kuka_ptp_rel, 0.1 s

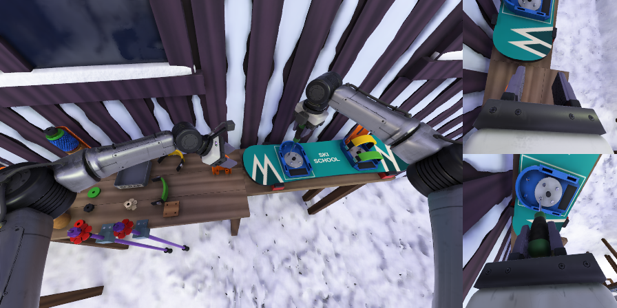R joints 89 44 -86 78 89 -94 -82, 619 -319 228, 0 0 -100, -90 -43 0, 29. L joints 87 27 -94 95 109 -44 -32, 536 -35 207, 0 -71 -71, -100 0 0, 50. Torso joints 304. Base. Head -6 55. Camera 232 -8 663, 57 -6 -82, -11 -99 0

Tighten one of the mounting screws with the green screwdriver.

R: PTP_REL {A1 0.28, A2 0.13, A3 -0.75, A4 0.12, A5 0.38, A6 0.51, A7 -6.48}
R: GRIP(0.4)
